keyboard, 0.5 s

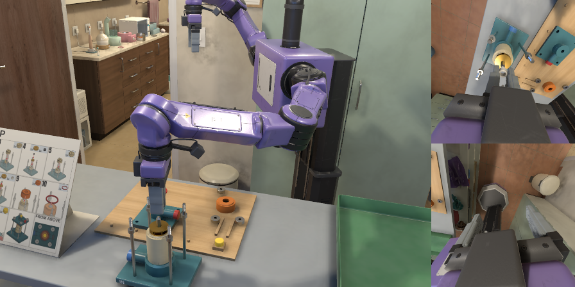R -79 277 1538, 0 100 0, -18 0 98, 94. L -116 482 732, 0 100 0, 4 0 100, 18. Base. Camera 676, 1 41 91, 100 -3 0

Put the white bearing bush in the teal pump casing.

L> f20 x6
